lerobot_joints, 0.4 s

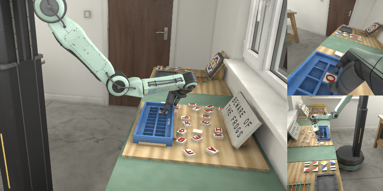R joints -29 33 63 44 -99 -55, 482 400 57, -39 -4 -92, -13 99 1, 20, tips 19 29 149, 20 83 150, 8 54 76, -13 52 68. Torso joints 639. Base. Camera 721 -967 614, -24 91 -33, 96 27 3
{"j1.pos": -28.8, "j2.pos": 33.5, "j3.pos": 63.5, "j4.pos": 43.7, "j5.pos": -98.8, "j6.pos": -54.6, "grip.pos": 18, "thumb_x.pos": 19.2, "thumb_y.pos": 29.3, "thumb_z.pos": 148.8, "index_x.pos": 20.1, "index_y.pos": 83.3, "index_z.pos": 150.1, "middle_x.pos": 8.5, "middle_y.pos": 53.8, "middle_z.pos": 76.1, "ring_x.pos": -13.4, "ring_y.pos": 52.0, "ring_z.pos": 67.7, "t1.pos": 638.9, "forward.pos": 0.0, "left.pos": 0.0, "turn_left.pos": 0.0}

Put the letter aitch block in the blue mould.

{"j1.pos": -26.3, "j2.pos": 34.6, "j3.pos": 67.0, "j4.pos": 41.2, "j5.pos": -98.9, "j6.pos": -57.7, "grip.pos": 27, "thumb_x.pos": 19.2, "thumb_y.pos": 21.5, "thumb_z.pos": 148.8, "index_x.pos": 19.1, "index_y.pos": 90.8, "index_z.pos": 150.1, "middle_x.pos": 8.0, "middle_y.pos": 52.7, "middle_z.pos": 87.4, "ring_x.pos": -13.4, "ring_y.pos": 49.6, "ring_z.pos": 78.0, "t1.pos": 638.9, "forward.pos": 0.0, "left.pos": 0.0, "turn_left.pos": 0.0}
